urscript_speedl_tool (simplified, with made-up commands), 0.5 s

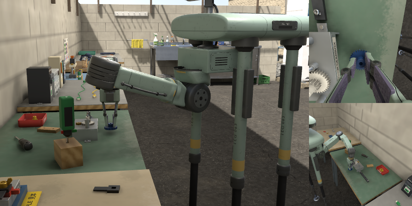R -190 394 1476, 0 100 0, 99 0 13, 19. Base. Camera 444, 0 21 98, 100 0 0

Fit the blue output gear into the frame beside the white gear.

speedl(in_tool([0.002, -0.127, -0.164, 0.00, 0.00, -0.02]), a=5)
rq_move(255)
set_base([0.000, 0.000, 0.000])
